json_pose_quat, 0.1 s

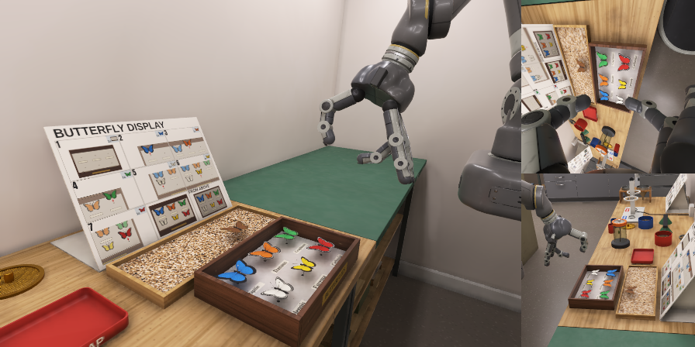R 360 232 1050, 33 25 -91, -94 -3 -35, 56, tips 0 -41 164, 30 124 157, 0 38 166, -30 123 159. Base. Camera 132 819 1156, 57 -78 -26, -80 -60 5
{"arm": {"position": [0.360, 0.232, 1.050], "rotation": [0.212, -0.715, 0.665, -0.036], "gripper": 0.056, "thumb": [0.000, -0.041, 0.164], "index": [0.030, 0.124, 0.157], "middle": [0.000, 0.038, 0.166], "ring": [-0.030, 0.123, 0.159]}, "base": [0.000, 0.000, 0.000]}

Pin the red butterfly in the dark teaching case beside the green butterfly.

{"done": true}
